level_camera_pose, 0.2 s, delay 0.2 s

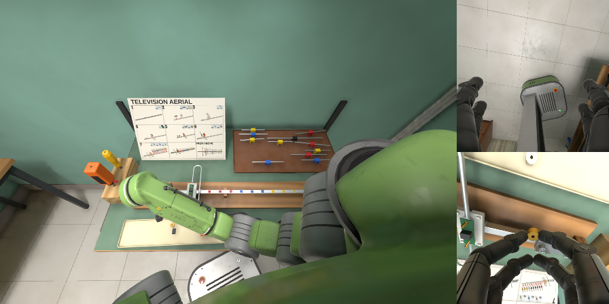R -253 660 258, -13 94 31, -94 -1 -34, 11, tips 18 -13 147, 18 14 147, -18 8 145, -18 -8 145. L -484 625 -310, 0 100 0, -15 0 99, 126, tips 18 74 147, 18 -74 147, -18 -74 147, -18 74 147. Base. Head -25 55. Camera 760, 0 82 57, 100 0 0
R437665314487594531406499466011t500500500i500500500m500500500r500500500 L379656172500600500485500599126t500500500i500500500m500500500r500500500 B500500500 E500500

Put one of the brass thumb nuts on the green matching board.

R456661330484594530412500452000t500503498i500496499m500501500r500498500
